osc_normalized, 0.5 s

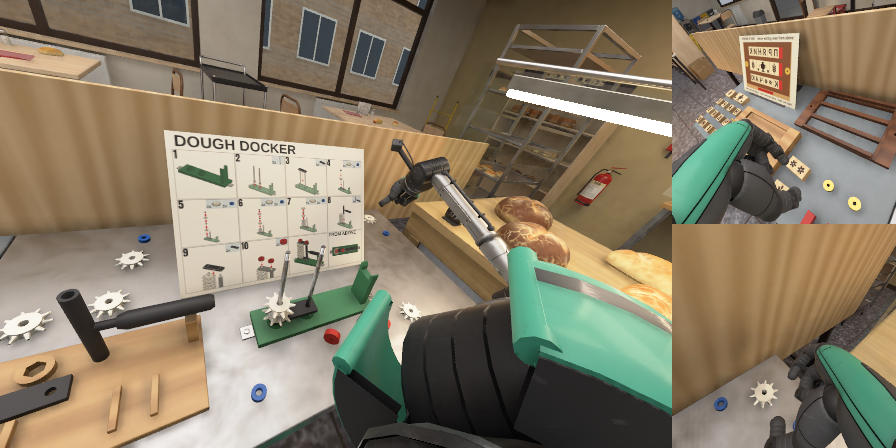R 336 -772 109, 44 1 -90, 1 -100 -1, 30, tips 16 16 107, 16 78 108, 6 43 74, -10 40 66, -21 40 59. L 548 203 282, 13 -23 -97, -87 -49 0, 17, tips 15 -25 124, 15 -70 126, 6 -43 74, -10 -40 66, -21 -39 59. Base. Head -59 25. Camera 172 -79 426, 33 -77 -54, -82 -52 24

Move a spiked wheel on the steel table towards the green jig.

[0.160, -0.199, -0.394, 0.000, 0.000, 0.000, 0.38, 0.000, 0.000, 0.000, 0.000, 0.000, 0.000, 0.000, 0.000, 0.000, 0.000, 0.000, 0.000, 0.000, 0.000, 0.000, 0.000, 0.000, 0.000, 0.000, 0.000, 0.000, 0.65, 0.000, 0.000, 0.000, 0.000, 0.000, 0.000, 0.000, 0.000, 0.000, 0.000, 0.000, 0.000, 0.000, 0.000, 0.000, 0.000, 0.000, 0.000, 0.000, 0.000]
